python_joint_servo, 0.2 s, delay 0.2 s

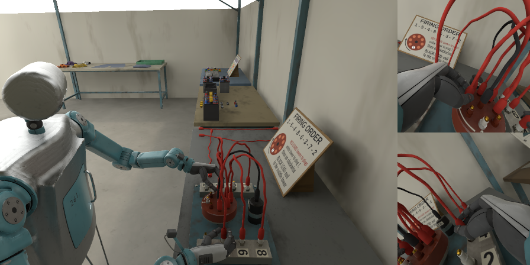R joints 24 29 -36 100 -27 -18 140, 592 -107 86, 52 84 -16, 85 -52 7, 14, tips 18 33 124, 22 63 126, 4 62 125. L joints 37 27 -32 100 30 -38 77, 620 91 115, 31 -82 -47, -94 -32 -6, 13, tips 18 -31 124, 21 -61 126, 4 -57 124. Torso joints 268. Base. Camera 439 -662 699, 13 90 -41, 99 -15 -2
right.servo_j([0.410, 0.508, -0.630, 1.748, -0.475, -0.313, 2.449])
right.gripper.move(0.014)
right.move_thumb(0.018, 0.033, 0.124)
right.move_index(0.022, 0.063, 0.126)
right.move_middle(0.004, 0.062, 0.125)
left.servo_j([0.639, 0.479, -0.563, 1.740, 0.529, -0.659, 1.350])
left.gripper.move(0.013)
left.move_thumb(0.018, -0.031, 0.124)
left.move_index(0.021, -0.061, 0.126)
left.move_middle(0.004, -0.057, 0.124)
torso.move(0.268)
base.move(0.000, 0.000, 0.000)

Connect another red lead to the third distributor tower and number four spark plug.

right.servo_j([0.393, 0.542, -0.620, 1.784, -0.462, -0.317, 2.454])
right.gripper.move(0.023)
right.move_thumb(0.017, 0.028, 0.124)
right.move_index(0.021, 0.069, 0.126)
right.move_middle(0.004, 0.068, 0.125)
left.servo_j([0.636, 0.523, -0.565, 1.766, 0.552, -0.652, 1.365])
left.gripper.move(0.022)
left.move_thumb(0.017, -0.026, 0.124)
left.move_index(0.021, -0.067, 0.126)
left.move_middle(0.004, -0.065, 0.125)
